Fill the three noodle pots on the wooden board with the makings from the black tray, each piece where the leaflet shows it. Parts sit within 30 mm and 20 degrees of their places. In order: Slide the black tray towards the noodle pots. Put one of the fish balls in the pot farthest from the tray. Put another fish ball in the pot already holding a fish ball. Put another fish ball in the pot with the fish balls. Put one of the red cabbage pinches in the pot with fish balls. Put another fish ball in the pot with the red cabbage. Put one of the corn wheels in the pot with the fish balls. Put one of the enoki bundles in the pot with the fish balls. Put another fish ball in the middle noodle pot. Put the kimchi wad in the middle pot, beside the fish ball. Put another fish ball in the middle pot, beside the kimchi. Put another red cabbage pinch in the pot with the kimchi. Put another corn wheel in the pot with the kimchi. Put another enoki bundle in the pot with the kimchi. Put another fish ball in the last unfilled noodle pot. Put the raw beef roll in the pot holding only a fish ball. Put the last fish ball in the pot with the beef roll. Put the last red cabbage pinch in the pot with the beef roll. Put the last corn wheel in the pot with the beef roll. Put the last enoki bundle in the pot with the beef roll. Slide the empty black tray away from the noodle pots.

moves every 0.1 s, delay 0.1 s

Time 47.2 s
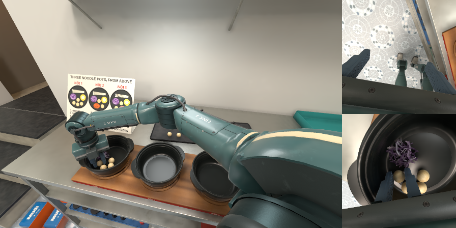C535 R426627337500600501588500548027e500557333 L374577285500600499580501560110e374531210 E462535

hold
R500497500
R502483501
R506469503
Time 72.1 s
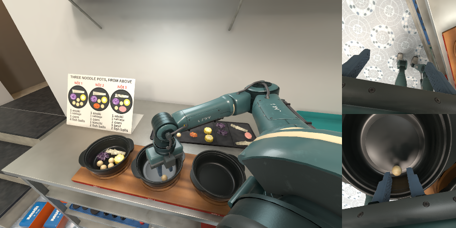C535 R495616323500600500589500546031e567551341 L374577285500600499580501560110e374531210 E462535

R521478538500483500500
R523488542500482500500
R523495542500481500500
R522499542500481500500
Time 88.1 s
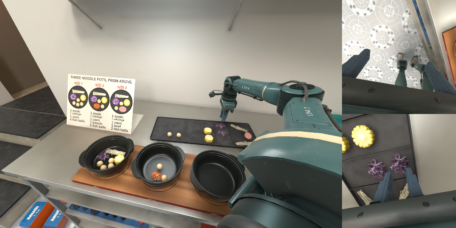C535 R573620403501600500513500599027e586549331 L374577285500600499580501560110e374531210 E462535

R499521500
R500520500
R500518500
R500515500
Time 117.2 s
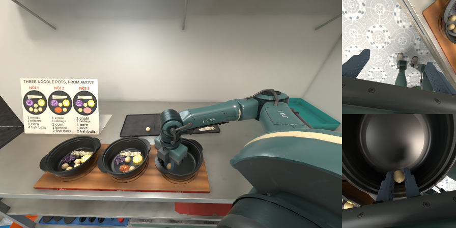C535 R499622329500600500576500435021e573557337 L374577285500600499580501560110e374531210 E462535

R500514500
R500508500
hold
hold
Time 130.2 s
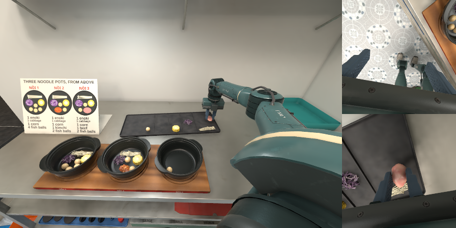C535 R558624411500600501600500495027e570557339 L374577285500600499580501560110e374531210 E462535

R480471463499479500500
R475477456500476501500
R473483452500474500500
R472488450499472500500
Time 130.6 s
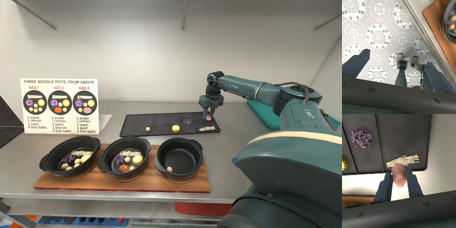C535 R549612395500600501596500526027e585550331 L374577285500600499580501560110e374531210 E462535

R471492450499471500500
R471494450499471500500
R471496450499470500500
R471498449499470500500
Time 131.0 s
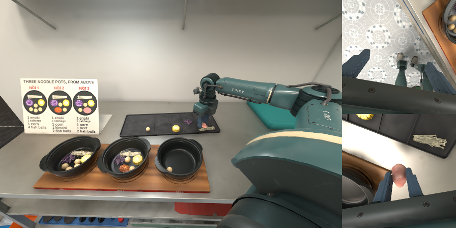C535 R537608374501600501577499563027e593548325 L374577285500600499580501560110e374531210 E462535

R471500449499470500500
R470502449499471500500
R470505450499472500500
R471508451499473500500
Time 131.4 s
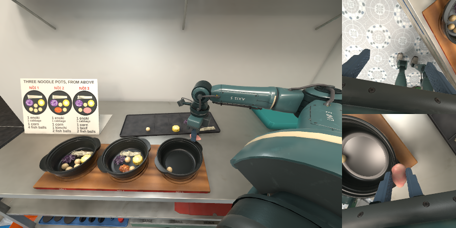C535 R524608353500600501544499590027e594548324 L374577285500600499580501560110e374531210 E462535

R473515453499474500500e486505512
R475523457499477500500
R481529468499483500500
R488533479499489500500
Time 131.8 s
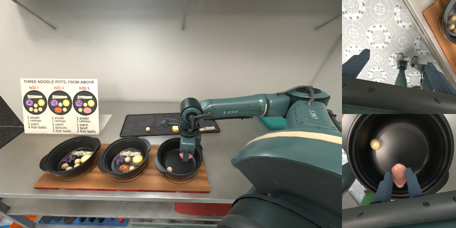C535 R513616334500600500509500600027e588550329 L374577285500600499580501560110e374531210 E462535

R494530490500495501500
R498525496
R500515499
hold
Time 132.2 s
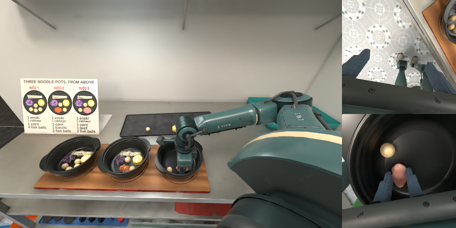C535 R511628330500600500503500600027e584555331 L374577285500600499580501560110e374531210 E462535

R500501501500500500496
R500501501500500500509
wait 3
R500500500500500500510
hold
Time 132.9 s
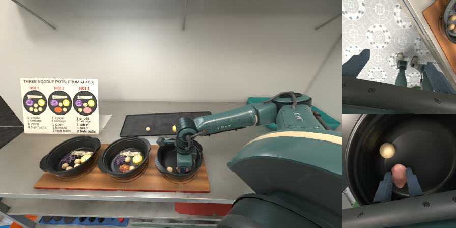C535 R511628330500600500503500600027e584555331 L374577285500600499580501560110e374531210 E462535

hold
hold
R500494501
R499479502
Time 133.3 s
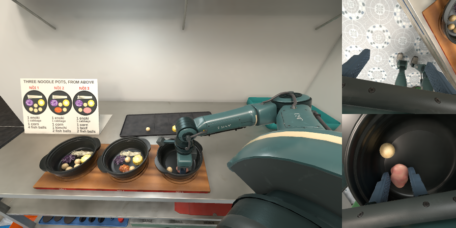C535 R511628330500600500503500600037e584555331 L374577285500600499580501560110e374531210 E462535

R495466507500499500500
R489462515500496500500
R483467526500493500500
R477475535501491500500
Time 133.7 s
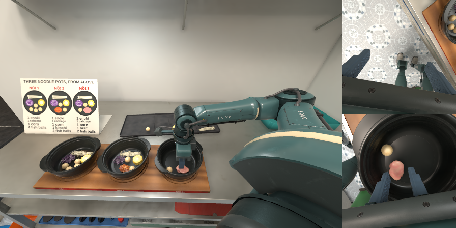C535 R509616333500600500500500600037e584553332 L374577285500600499580501560110e374531210 E462535

R473484540501489500500e471496516
R471491543501488500500e467498516
R471496544501488500500
R471500544501488500500
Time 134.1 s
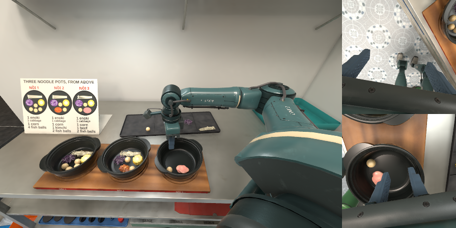C535 R498608349500600500485500599037e573552338 L374577285500600499580501560110e374531210 E462535

R471502544501488500500
R470503545501488500500
R471504545501488500500
R471504545502488500500
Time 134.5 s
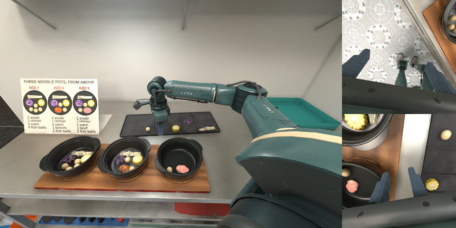C535 R486609368500600500467500595037e557553343 L374577285500600499580501560110e374531210 E462535

R471506544502489500500
R472509543502490500500
R475514539502491500500
R481520530502493500500
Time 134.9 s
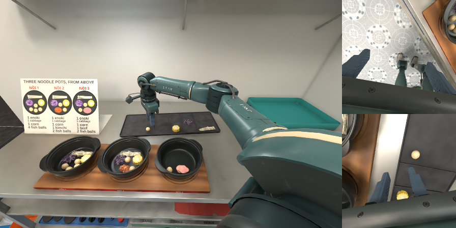C535 R473612387500600500452500588037e536554345 L374577285500600499580501560110e374531210 E462535

R488522519501495500500
R495515510
hold
hold
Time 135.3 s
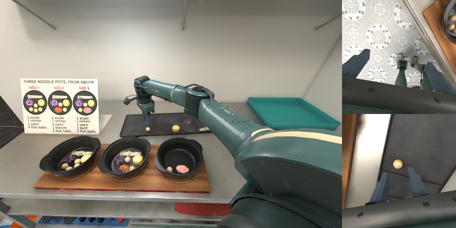C535 R468619395499600500446499584037e520556342 L374577285500600499580501560110e374531210 E462535

hold
R500511497
R500521494
R500526496
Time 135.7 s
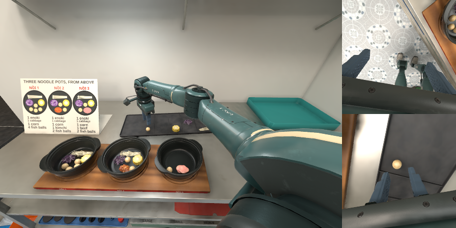C535 R468621395499600501446499584037e521557342 L374577285500600499580501560110e374531210 E462535

R500525499
R499521500
R500515500
R500508500
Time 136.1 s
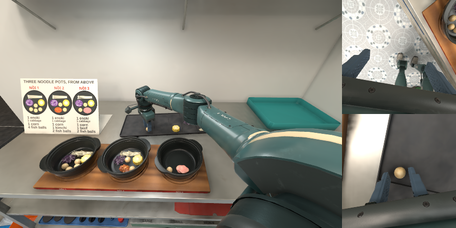C535 R468631394500600501446499584037e520561341 L374577285500600499580501560110e374531210 E462535

hold
hold
hold
R500500500500500500480
hold
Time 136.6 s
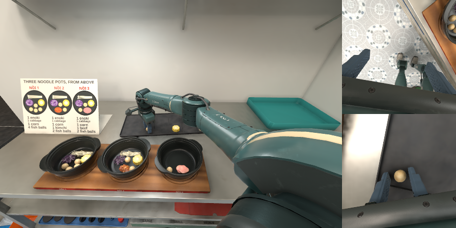C535 R468633394499600501446499584037e519562340 L374577285500600499580501560110e374531210 E462535

hold
hold
hold
hold
R500491500
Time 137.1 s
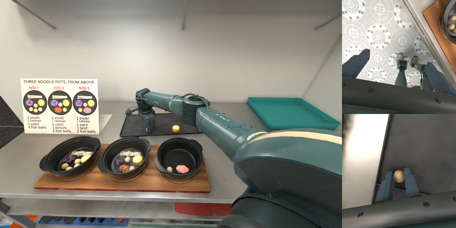C535 R468633394499600501446499584021e519562340 L374577285500600499580501560110e374531210 E462535

R500475500
R504464495500498500500
R510462486500494500500
R517467477499489499500
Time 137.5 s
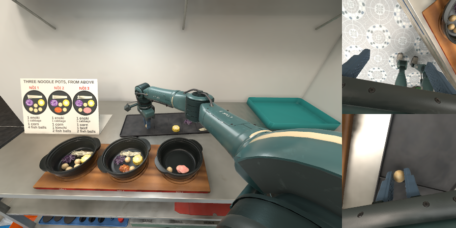C535 R468624393499600501445499583021e523559342 L374577285500600499580501560110e374531210 E462535

R522474470499485499500
R525482466499482500500
R527488465499482500500
R526492465499482499500
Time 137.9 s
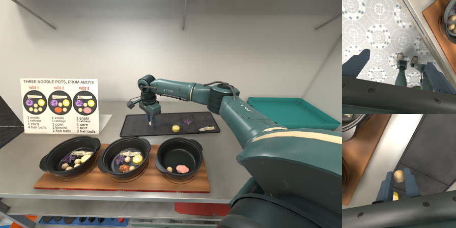C535 R477612382499600502429498570021e543554345 L374577285500600499580500560110e374531210 E462535

R525494465499482499500
R525496466499482500500
R525497467499481500500
R525498467499481499500
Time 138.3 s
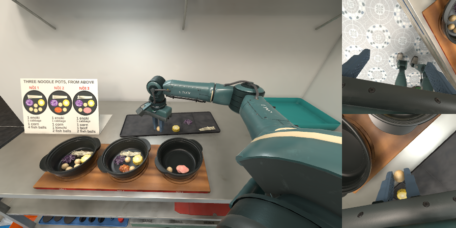C535 R487609367499600502413498550021e559553343 L374577285500600499580500560110e374531210 E462535

R525500466499482499500
R525503465499482500500e529494489
R526507465500482500500
R525514466500482500500
